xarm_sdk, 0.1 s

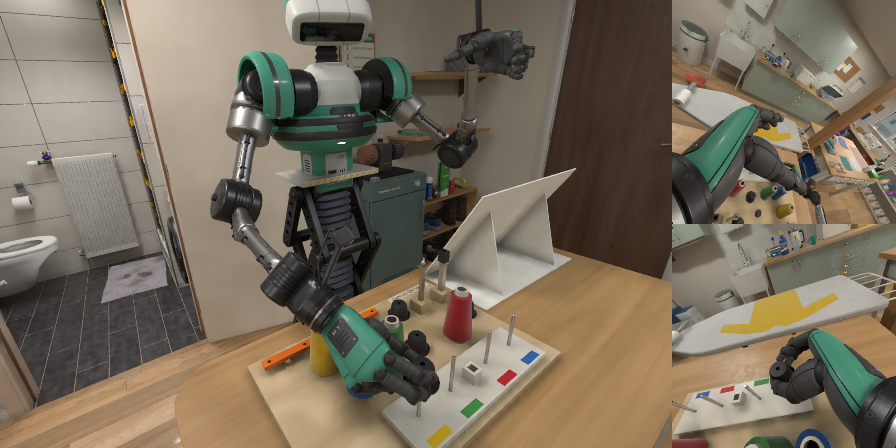R 617 -275 118, 31 73 -62, 92 -39 0, 28, tips 15 24 124, 24 67 125, 6 68 125, -10 43 56, -22 41 51. L 468 24 531, 16 -94 -29, -98 -18 4, 96, tips 15 12 123, 21 -106 124, 4 -106 125, -13 -107 122, -28 -104 102. Base. Camera 842 -545 464, -78 51 -36, 56 83 -5
right.set_servo_cartesian([617.4, -275.0, 118.2, 179.6, -51.9, 67.6])
right.set_gripper_position(252)
right.move_thumb(14.8, 24.1, 124.2)
right.move_index(23.7, 66.9, 125.3)
right.move_middle(6.2, 68.3, 124.7)
right.move_ring(-10.1, 43.0, 55.7)
right.move_little(-21.9, 41.3, 50.8)
left.set_servo_cartesian([467.9, 24.5, 531.3, 171.9, -73.1, -71.7])
left.set_gripper_position(850)
left.move_thumb(15.1, 12.0, 123.1)
left.move_index(21.1, -105.6, 124.2)
left.move_middle(4.0, -106.2, 125.3)
left.move_ring(-12.6, -106.9, 121.5)
left.move_little(-28.1, -104.4, 102.2)
base.move(0.0, 0.0, 0.0)

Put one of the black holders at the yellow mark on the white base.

right.set_servo_cartesian([617.5, -275.1, 114.8, 179.6, -51.9, 67.6])
right.set_gripper_position(122)
right.move_thumb(15.9, 36.8, 121.5)
right.move_index(22.6, 59.3, 123.4)
right.move_middle(6.1, 63.3, 123.0)
right.move_ring(-10.4, 42.4, 56.0)
right.move_little(-21.4, 41.3, 50.8)
left.set_servo_cartesian([467.9, 24.4, 531.5, 171.9, -73.1, -71.8])
base.move(0.2, -0.1, 0.0)
